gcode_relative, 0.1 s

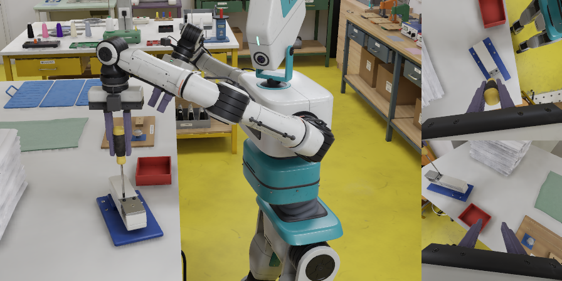R 389 -216 201, 52 16 -84, 29 -96 0, 55. L 547 162 225, 0 -1 -100, -96 26 -1, 29. Base. Camera 646 1449 791, -23 -89 -39, -97 26 -1

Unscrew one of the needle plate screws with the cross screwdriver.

T2 G91 G1 X0.4 Y0.0 Z-0.4 A0.1 B0.1 C-12.2 S10.0
